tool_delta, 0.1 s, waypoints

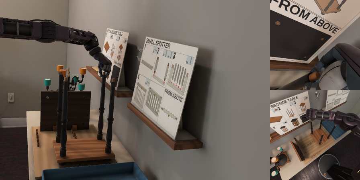R -132 293 1525, 0 100 0, 96 -1 -28, 7, tips 11 24 105, 13 50 105, 6 38 53, -8 35 48, -18 34 44. Base. Camera 707, 2 23 97, 100 -9 0

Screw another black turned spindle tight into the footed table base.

R500498500500500504493t505515496i503486494m500500499r500500500l500500500 B500500500
